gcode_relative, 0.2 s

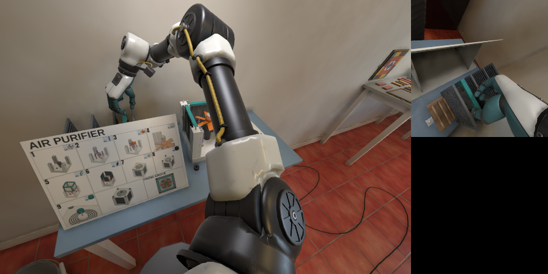R 555 -426 224, 7 -16 -99, 29 95 -13, 23, tips 15 28 125, 24 66 125, 7 66 125, -10 40 66, -21 39 60. Base. Head -64 42. Camera 77 -80 610, 26 -66 -70, -89 -44 9

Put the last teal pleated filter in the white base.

G91 G1 X8.0 Y5.1 Z-2.6 A2.9 B0.9 C-7.6 S22.9
